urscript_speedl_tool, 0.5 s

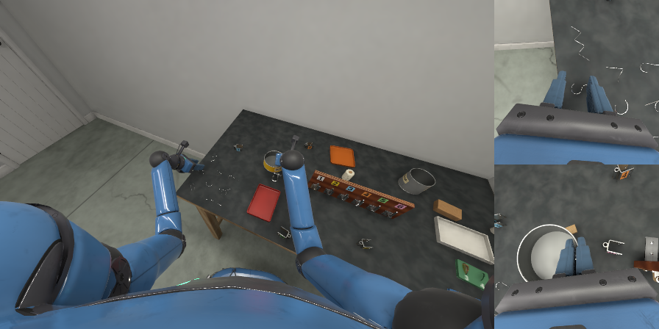R 174 628 501, 10 77 63, 99 -1 -15, 7. L -249 702 531, 42 77 48, 75 0 -66, 37. Base. Camera 745, 0 80 60, 100 0 0

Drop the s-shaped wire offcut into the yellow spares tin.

speedl(in_tool([0.000, 0.000, 0.000, 0.00, 0.00, 0.00]), a=5) # right
rq_move(255) # right
speedl(in_tool([-0.022, -0.007, 0.037, -0.01, 0.00, 0.00]), a=5) # left
rq_move(208) # left
set_base([0.000, 0.000, 0.000])
